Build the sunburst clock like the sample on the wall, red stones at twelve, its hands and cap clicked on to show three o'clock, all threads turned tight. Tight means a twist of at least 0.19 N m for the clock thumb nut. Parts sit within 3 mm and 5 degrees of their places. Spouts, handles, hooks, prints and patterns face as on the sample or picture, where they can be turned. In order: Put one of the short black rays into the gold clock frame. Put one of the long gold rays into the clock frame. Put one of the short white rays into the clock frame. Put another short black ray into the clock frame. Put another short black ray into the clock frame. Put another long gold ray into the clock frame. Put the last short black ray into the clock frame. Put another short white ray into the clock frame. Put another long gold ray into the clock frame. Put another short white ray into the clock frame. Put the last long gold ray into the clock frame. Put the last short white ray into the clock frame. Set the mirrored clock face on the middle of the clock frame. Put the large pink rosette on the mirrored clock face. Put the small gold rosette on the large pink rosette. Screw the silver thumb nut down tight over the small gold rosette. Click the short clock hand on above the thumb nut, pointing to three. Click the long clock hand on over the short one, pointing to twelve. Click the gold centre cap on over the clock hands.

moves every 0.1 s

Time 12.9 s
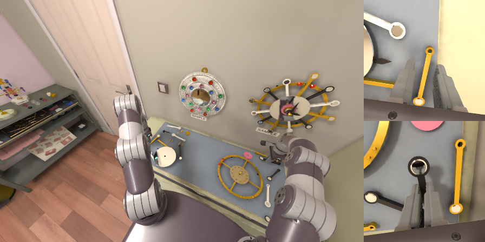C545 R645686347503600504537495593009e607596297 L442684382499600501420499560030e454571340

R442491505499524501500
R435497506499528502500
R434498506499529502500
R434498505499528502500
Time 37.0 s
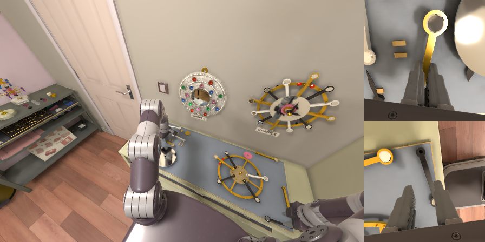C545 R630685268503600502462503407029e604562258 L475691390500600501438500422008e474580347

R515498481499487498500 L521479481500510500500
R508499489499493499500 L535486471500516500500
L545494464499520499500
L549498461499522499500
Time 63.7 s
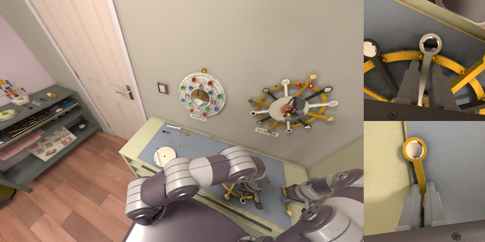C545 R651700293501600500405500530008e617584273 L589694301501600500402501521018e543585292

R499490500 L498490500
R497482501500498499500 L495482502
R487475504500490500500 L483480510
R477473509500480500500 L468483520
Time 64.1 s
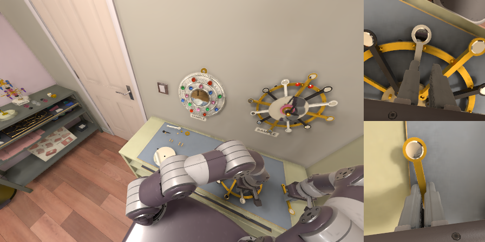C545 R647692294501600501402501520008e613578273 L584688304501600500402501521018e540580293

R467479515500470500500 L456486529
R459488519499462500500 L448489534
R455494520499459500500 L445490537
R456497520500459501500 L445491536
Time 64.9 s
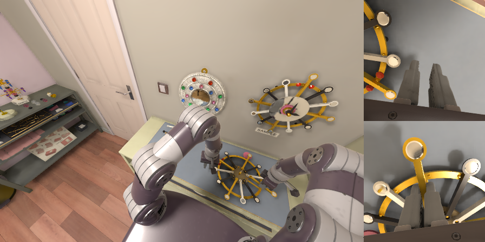C545 R618687308501600501430501429008e596568281 L541679335502600500402502521018e515562311

R490499504500491500500 L449491533
L455492529
L466494522
L477496515
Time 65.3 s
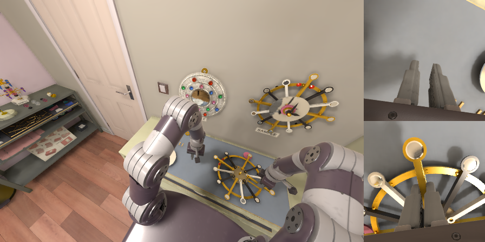C545 R616687309501600500434501425008e594568282 L524676346501600500402501521018e504559317

L488498508
hold
L498499500
hold
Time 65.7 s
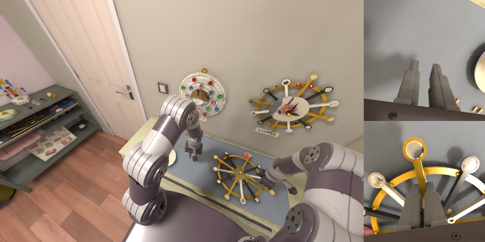C545 R616687309501600500434501425008e594568282 L522676347501600500402501521018e502559318

R499500499 L499499500500500500503
R499504499 L496500506501503500500
R499509499501500500500 L491501514501508500500
R499511500 L485502525502514500500
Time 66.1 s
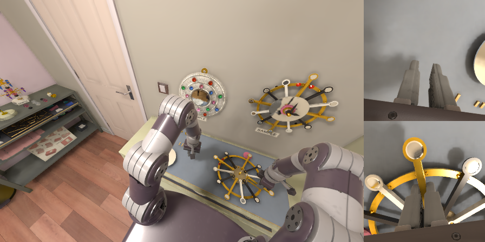C545 R616690309501600501434501425008e595570283 L520677352501600501404500529018e501559320

R499510500 L480503534503520501500
R499508500500500500500 L475504542503525501500
R499507499 L472505549504529501500
R499505499 L470505553505530502500
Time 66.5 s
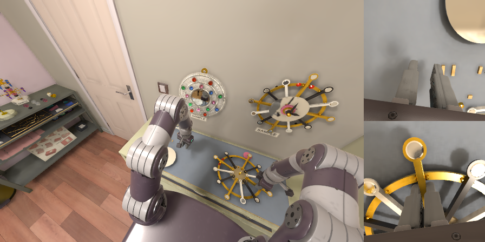C545 R616693309500600502433501425008e596573284 L509679371501600506423497563021e495564329

R500505499 L469505553505530502500
R499503500 L470505553504530503500
R499500499500500500510 L470505553505531503500
R499499499 L470505553505531503500
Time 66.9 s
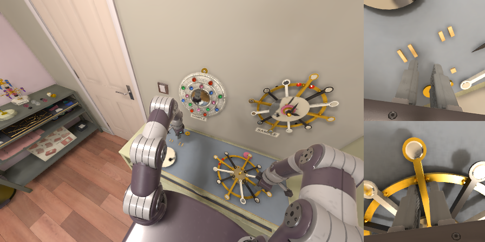C545 R616695309501600501434501425018e597574285 L496681394502599510459491591021e487573340

L469505553505530504500
L469505553505530504500
R500498499 L471504552505530504500
R500492499 L474504547505527505500
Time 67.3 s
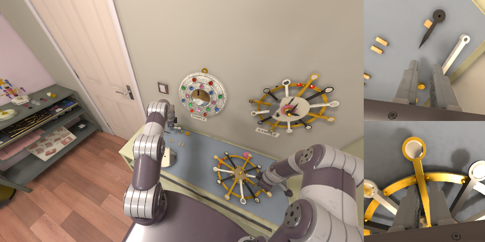C545 R616694309501600501434501425018e597574284 L484684417502599515503485599021e479586349

R502484496500502500500 L477503541505523504500
R508480484500509500500 L482502530504518503500
R515480471500517500500 L488501520503512502500
R522483458500524500500 L494499510502506502500
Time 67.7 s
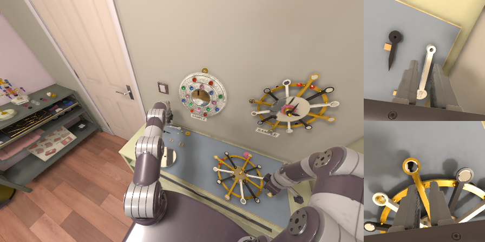C545 R621686300501600502421502438018e597567278 L477685429502598518526482595021e475599354

R526485450499530500500 L499498503502502501500
R528485446499532501500
R528485446499532500500
R525487451499529500500
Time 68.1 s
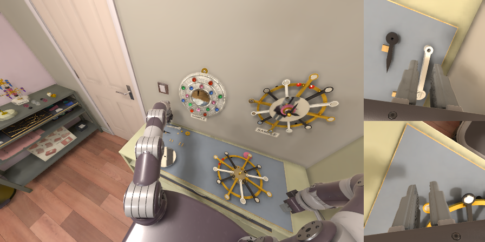C545 R633680279501600501402501480018e602561263 L477685430502598520527481594021e475600355

R522489458499526500500
R517491467499520500500
R512493477499513499500
R506496488499507499500
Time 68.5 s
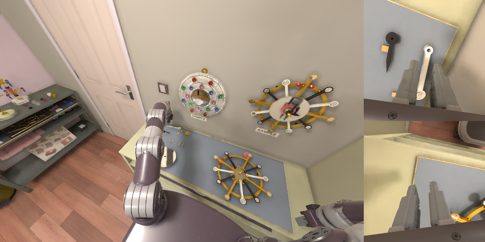C545 R639676266501600501400501506018e604559254 L477685430502598520527481594021e475600355

hold
R500500499
R500500499
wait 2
L500499499
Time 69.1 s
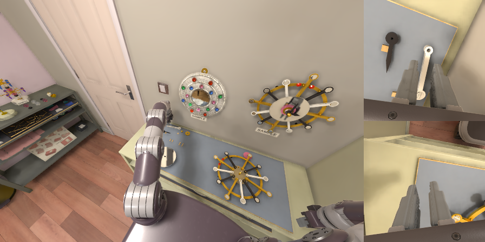C545 R639676266501600500400501507018e605559253 L477685430501598520527481594021e475600355

R500500498 L501499499
hold
hold
hold
L503504501
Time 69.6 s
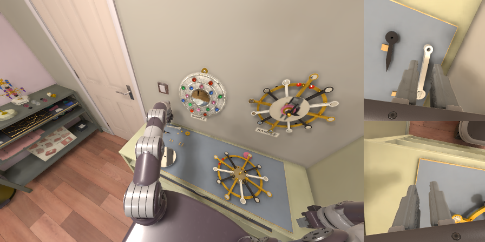C545 R640677265501600500400501507018e605559253 L478685430501598520527481594021e475600355

L508510503
R500499500 L511515504
L511517504
L507518503
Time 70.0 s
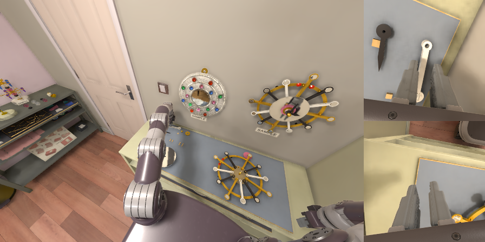C545 R640676266501600500400501507018e605559253 L482691431501598519527481594021e477608356

L503517501
L501515500
L500511499
L499505499
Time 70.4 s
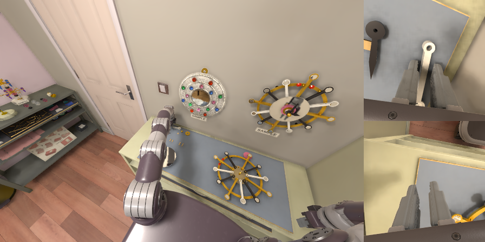C545 R640676266501600500400501507018e605559253 L483698432501598519527481594021e478616356

hold
hold
L500499499500500500478
hold
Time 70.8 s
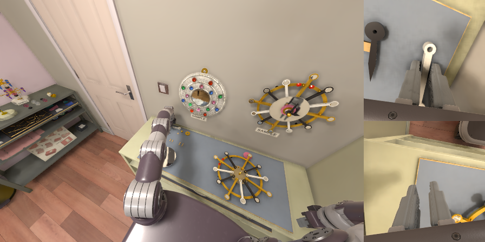C545 R640676266501600500400501507018e605559253 L483698432501598520527481594010e478616357

hold
hold
hold
hold
R492499503
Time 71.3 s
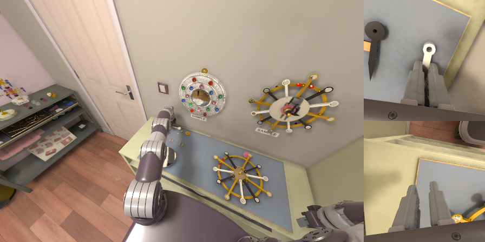C545 R639676266501600500400501507018e605559254 L483698432501598520527481594008e478616357

R482499507 L499498499
R470499512 L499492499
R461499517 L501484498
R456499519 L511480490499495499500
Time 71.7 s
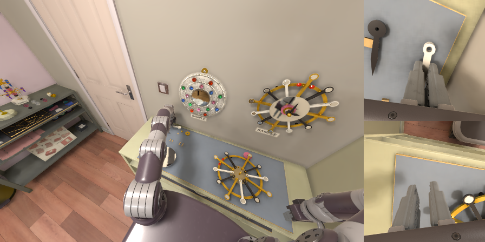C545 R623676273502600500400502507018e596556258 L485693430502598519524481595008e479609356

R456499519501500501500 L522481480498489498500
R465500515 L534486470497482497500
R476500510 L543492463496478496500
R487500505 L548496460495476497500
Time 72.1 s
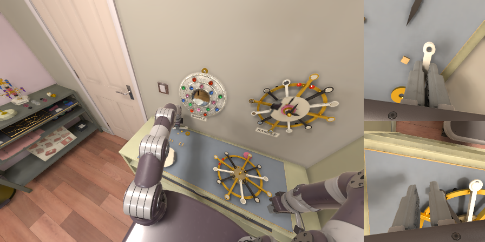C545 R612676279502600500400501507018e591555262 L499689419501599516498484599008e486597353

L549497460495475497500
L549497459496475497500
L549496459496475497500
L548496460495475497500
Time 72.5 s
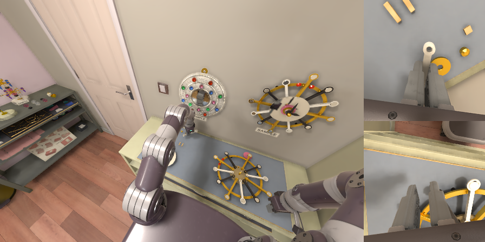C545 R612677279501600501400501507018e590554262 L520688402500599511461490592008e498588346

L548497460495474497500
L548497460496474498500
L548497460496475498500
L548497460496475498500
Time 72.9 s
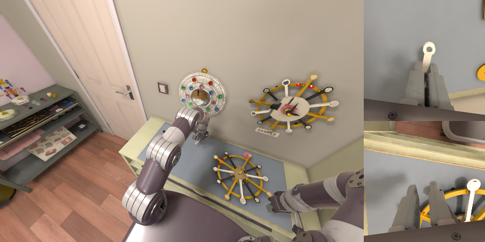C545 R612677279501600501400501507018e590554262 L540687385500600505429496571008e510585338

L548496460496475499500
L548496460496475499500
L547497461496475499500
L543498464496477500500
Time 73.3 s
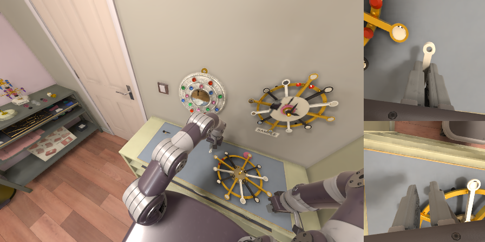C545 R611677279501600501400501507018e590554262 L561686368499600499409499540008e522585330

L538498469497480500500
L528498476498485500500
L519498484498490499500
L509499492499495499500
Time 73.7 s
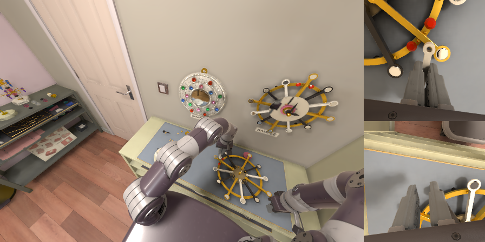C545 R611677279501600501400501507018e590554262 L572686359499600496402500522008e529588325

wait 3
L499499499
hold
R498499500
hold
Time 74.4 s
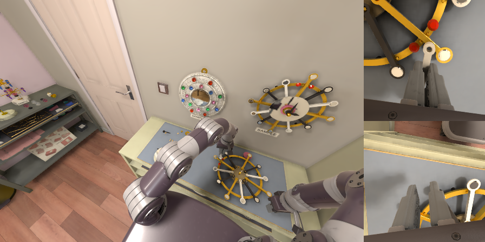C545 R611677279501600501400501507018e590554262 L572686359500600496402500521008e529588325

hold
hold
B500496500
B500484500
R500499499 B500469500
